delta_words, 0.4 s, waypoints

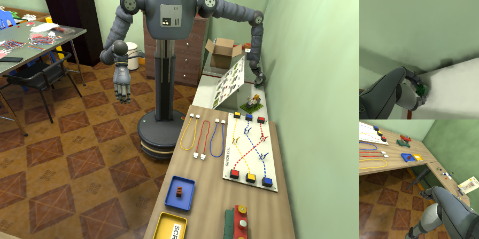R -225 584 821, 0 100 0, 18 0 -98, 96, tips 15 -12 123, 21 106 124, 4 106 125, -13 107 122, -28 104 102. L 693 817 1375, -3 99 14, -98 0 -19, 24, tips 15 -27 125, 24 -67 126, 6 -66 125, -9 -40 60, -21 -40 54. Base. Camera 845, 4 67 74, 100 -7 0

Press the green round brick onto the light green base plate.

R right 0 L left 32 up 32 near 45 tipnear 1 ccw 13 tipleft 1 close 15t501483495i499509498m500508497r499500498l500499498 B500500500
